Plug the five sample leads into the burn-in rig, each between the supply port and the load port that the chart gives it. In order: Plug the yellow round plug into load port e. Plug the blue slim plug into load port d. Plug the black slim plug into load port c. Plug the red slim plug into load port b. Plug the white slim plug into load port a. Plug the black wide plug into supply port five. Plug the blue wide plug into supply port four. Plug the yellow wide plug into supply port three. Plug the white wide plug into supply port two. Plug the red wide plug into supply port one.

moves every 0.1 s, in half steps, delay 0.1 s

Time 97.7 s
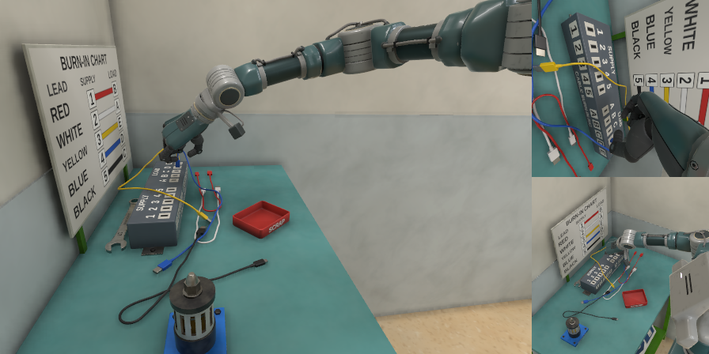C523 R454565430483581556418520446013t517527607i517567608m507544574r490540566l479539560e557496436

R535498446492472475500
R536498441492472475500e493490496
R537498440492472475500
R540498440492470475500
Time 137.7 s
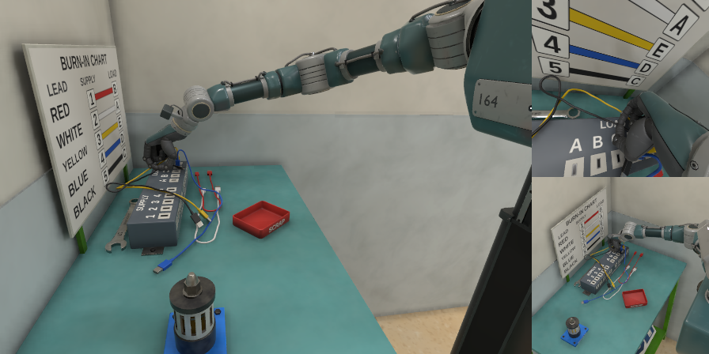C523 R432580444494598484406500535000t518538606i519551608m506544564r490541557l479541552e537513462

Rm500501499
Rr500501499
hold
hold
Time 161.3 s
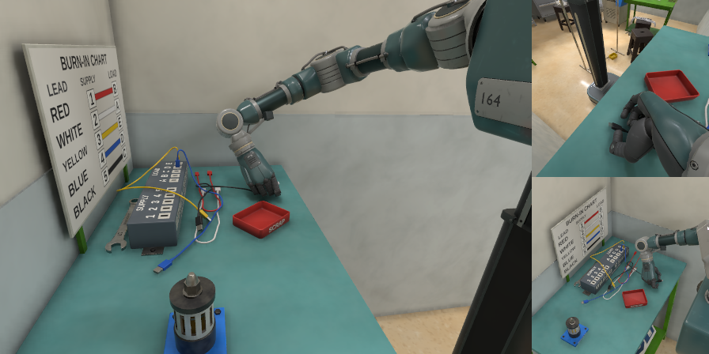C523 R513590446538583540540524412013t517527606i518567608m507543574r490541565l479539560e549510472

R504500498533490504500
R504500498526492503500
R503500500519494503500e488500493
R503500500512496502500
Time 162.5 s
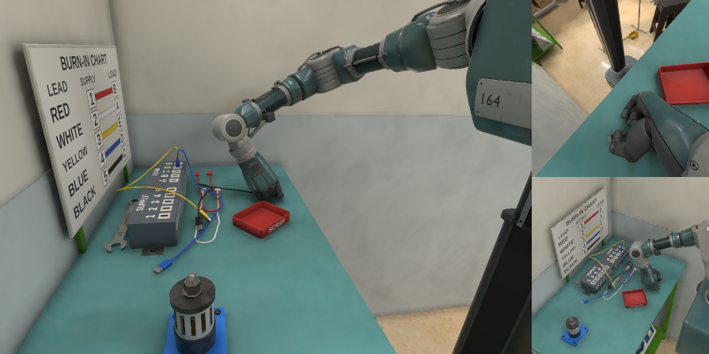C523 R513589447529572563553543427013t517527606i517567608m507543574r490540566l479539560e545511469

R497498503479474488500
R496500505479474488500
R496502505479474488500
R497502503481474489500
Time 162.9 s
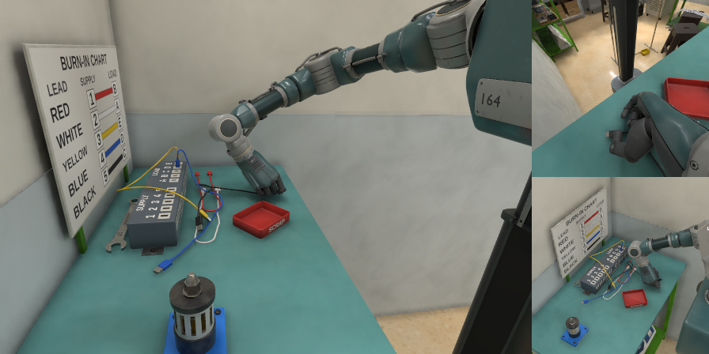C523 R511589448524579557570527433013t517527606i517567608m507543574r490540566l479539560e544511468

R497502503481474489500
R496500505481474489500
R496500505481474489500
R496502505481476489500
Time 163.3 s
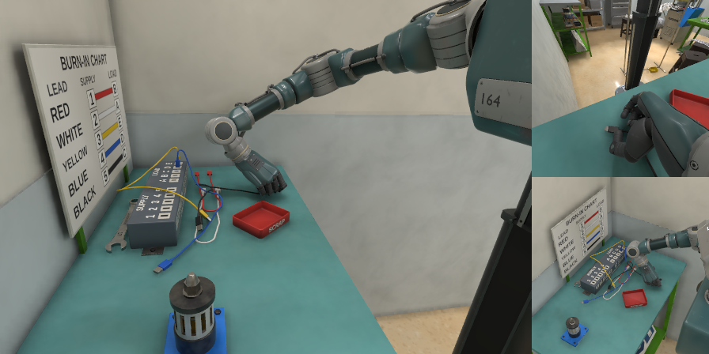C523 R510590449521585549583511445013t517527606i517567608m507543574r490540566l479539560e542513466

R497502503485480490500
R499500502490486494500
hold
R501498498498498499500
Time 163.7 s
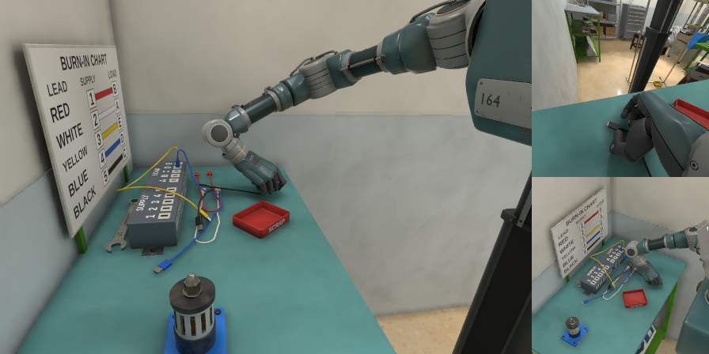C523 R509590449521588542590500455013t517527606i517567608m507543574r490540566l479539560e541514464

hold
hold
R503500500t500501500i500499499
R505500504502500501500
R508502506502498501500
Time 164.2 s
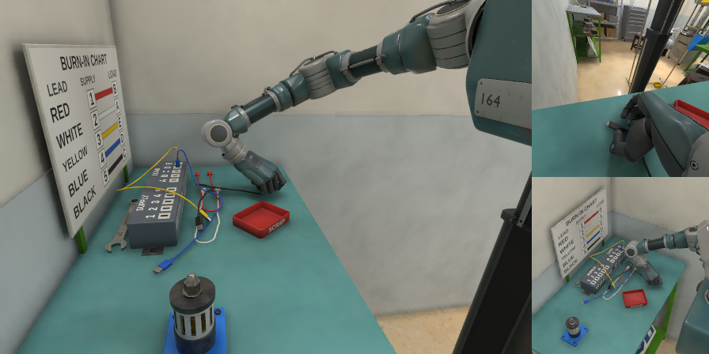C523 R509591450521588542590500456012t517528606i517567608m507543574r490540566l479539560e541514464

R509504508i500499500
R508504506
R506506505
R505508504e500496500
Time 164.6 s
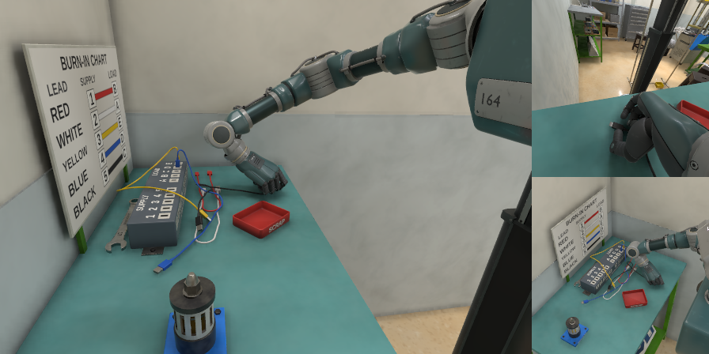C523 R510592451521588543590500457011t517528606i517566608m507543574r490540566l479539560e542514465

R505508504
R502508501
R501510498
R503510497
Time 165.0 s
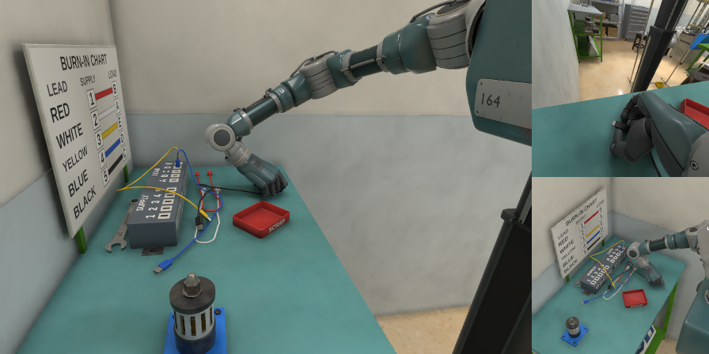C523 R510594452521588543590500456011t518528606i517566607m507543574r490540566l479539560e541514465

R503512497
R501498498
hold
hold
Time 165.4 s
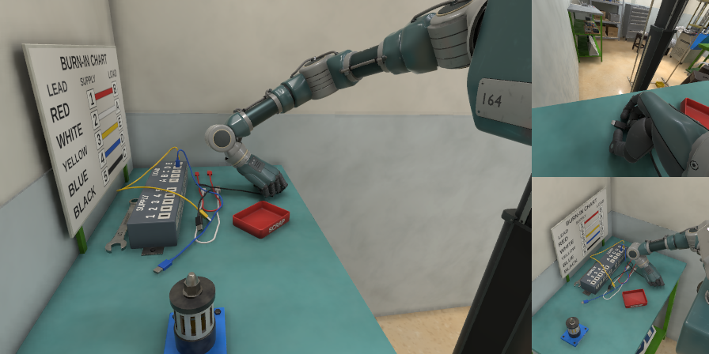C523 R510594452521588543590500457011t518528606i517565607m507543574r490540566l479539560e541514464

hold
hold
hold
R504500498
Rt499500500
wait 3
R503502497t500505500i501495500
hold
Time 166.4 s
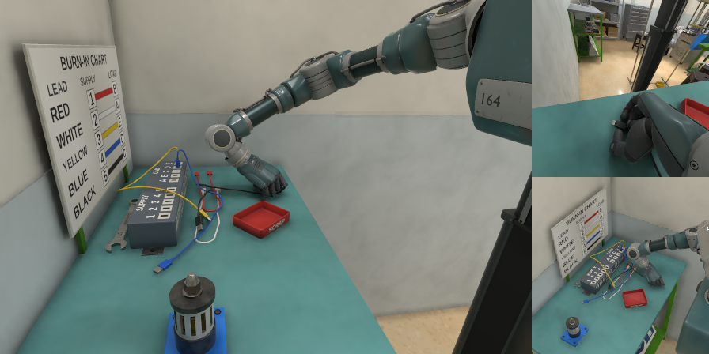C523 R510594452521588543590500457011t518528606i518565607m507543574r490540566l479539560e541514465

hold
Ri500495500
Rt499502500
Rt499502500i500496500
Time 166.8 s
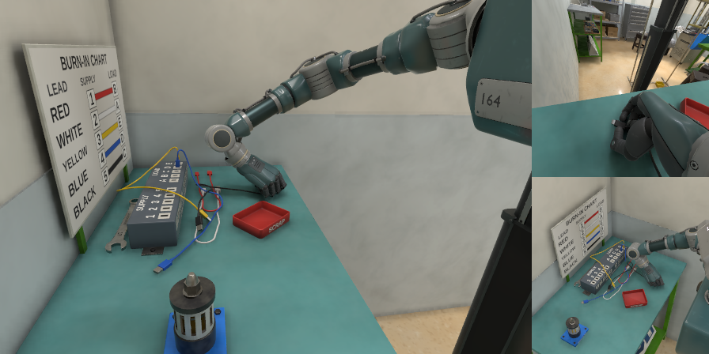C523 R510594452521588543590500457004t518532606i518559607m507543574r490540566l479539560e541514465

Rt499501500i500500501
Rt500502499i501497499m500500499r500500499l500500499
Rt500506497i501494497m500500497r500500497l500500497
Rt501509496i502491495l501500497
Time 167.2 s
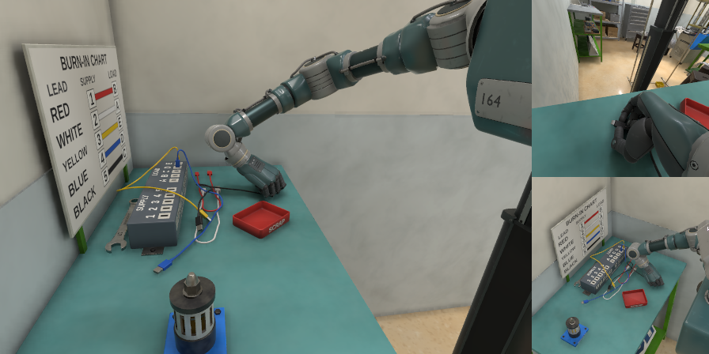C523 R510594452521588543590500457002t518533606i519558608m507543573r490540566l479539559e541514465

R501502498m500500497r500500497
R501504498t501509496i502490495m500500497r500500497l501501497
Ri501490495m500500497
R503504500t500509496m500500497r500500497l500500498
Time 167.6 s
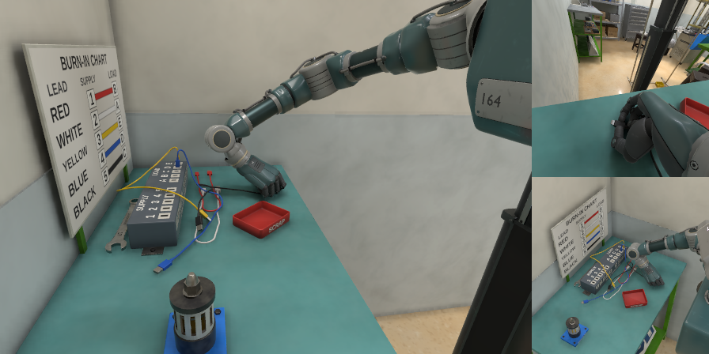C523 R510594451521588543590500457001t519534606i520557607m507544569r490540562l479540555e541514464

Rm500500497r500500497l500500498
hold
Rm500500497r500501497l500501498
hold
hold
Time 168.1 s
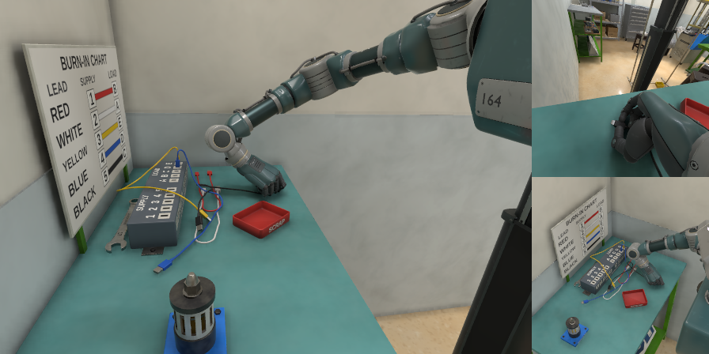C523 R510594452521588543590500457001t518534606i519557607m507544564r490541557l478541552e541514464

R501500498t501514493i502486492m500501499r500501499l500501499
R501494498t502516492i503484491
R501488498t502517491i503484490m500501499r499501499
R501476498t502515492i503485491r499501499
R501456498499502504500t500511494i502489493m500501499
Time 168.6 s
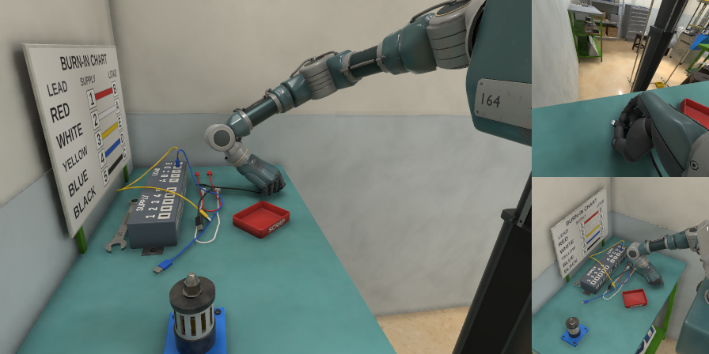C523 R510593452521588543590500457002t519534606i518557608m507545563r490542556l478542551e541514465

R501438498498506506500t500508496i502492495r500501499l500500499
R497434497495516512500
R491440498492526519500
R484446500491530524500t501509496i502491495
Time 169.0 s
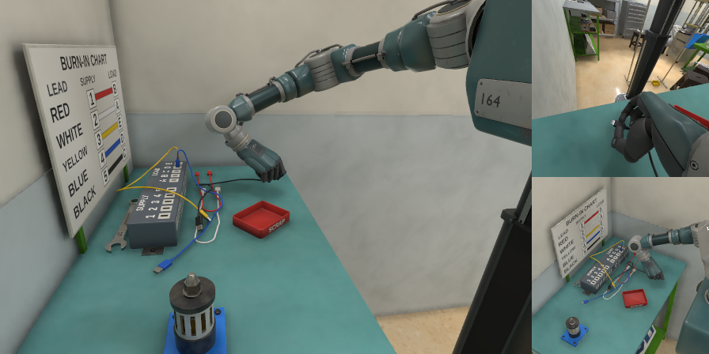C523 R510582451519590540588503452002t518534606i519557608m507546562r490543556l478542550e545509469

R481454497492532525500
R477462496494532523500t501508497i501491495
R475466495495530525500
R473470495495530525500
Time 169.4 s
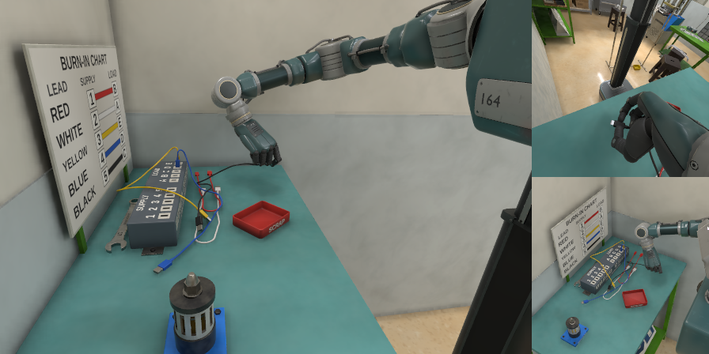C523 R505573451511594532573514433002t518534606i520557608m507546562r490543555l478542550e552503475

R471474497497530526500
R470480496499530526500
R468484494499530526500
R468488494499528526500
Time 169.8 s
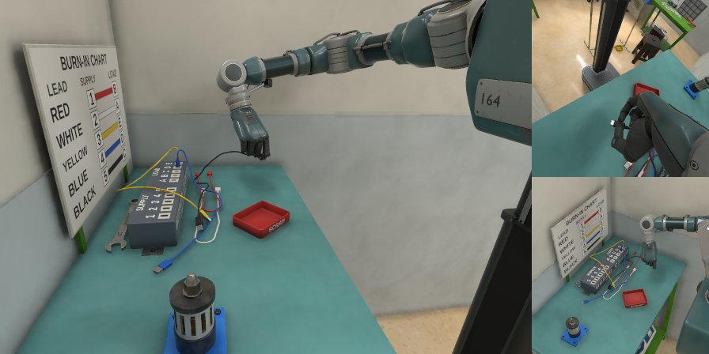C523 R498568450499596529553524419002t518534607i520557609m507546562r490543555l478542550e557499478

R465492495501530527500t501509496i501491494
R465494495501530527500t501508496
R464496493502530525500
R464498493502530525500
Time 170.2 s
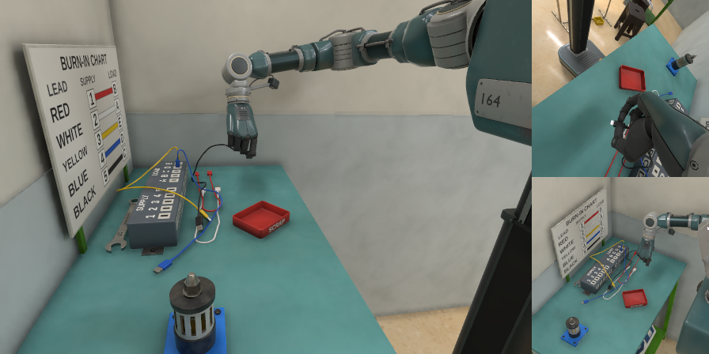C523 R489566449487594531526533409002t518534607i521557608m507546562r490543555l478542550e561497480

R461498494502530525500i499491495
R461498494502530525500t501509496i500490494
R462496492504530524500t502511495i501488493
R461496494504530524500t502513493i503487492
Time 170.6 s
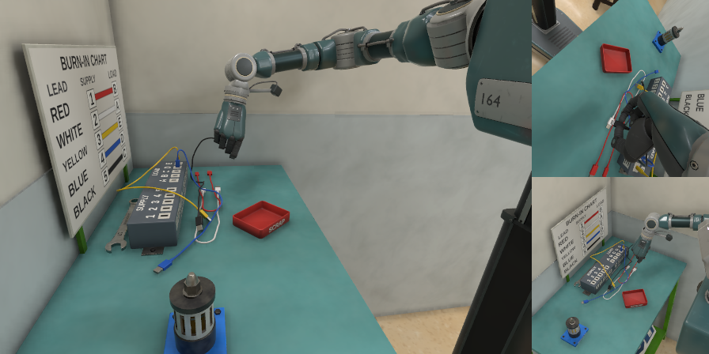C523 R481566448479591536503537407002t518534607i519557608m507546562r490543555l478542550e562497481

R460498492504530527500i501488492
R460498492504530527500
R462498492504530524500t501515492i503486491
R462498492504530524500t501516491i501484489e488502495
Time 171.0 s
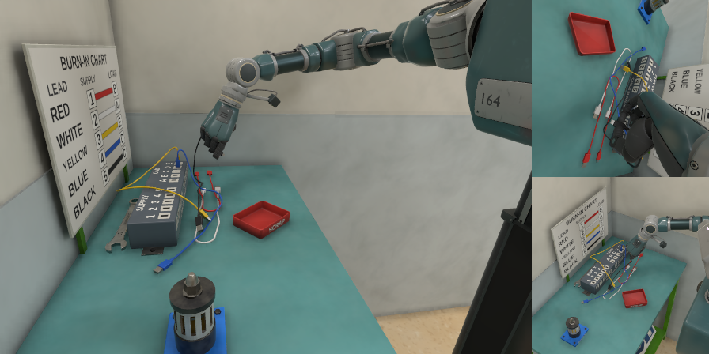C523 R472566447472585544475538411002t519534607i521556608m507546562r490543555l478542550e561497480

R462500492505530525500t502517490i502484488
R464498490505530525500
R466500490505530525500
R467498493505530525500
